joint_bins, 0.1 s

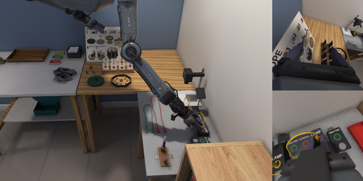R joints -24 10 66 49 -14 1 23, -13 -741 59, 26 -68 -68, -94 -35 0, 22. L joints 0 65 -38 107 -23 12 -138, 398 218 294, 39 -76 -52, -85 -51 10, 94. Torso joints 688. Base. Camera -847 -777 897, 69 37 -62, 49 -87 2

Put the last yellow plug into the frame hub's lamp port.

128 128 128 128 128 128 128 72 128 128 128 128 128 128 128 255 128 128 128 128
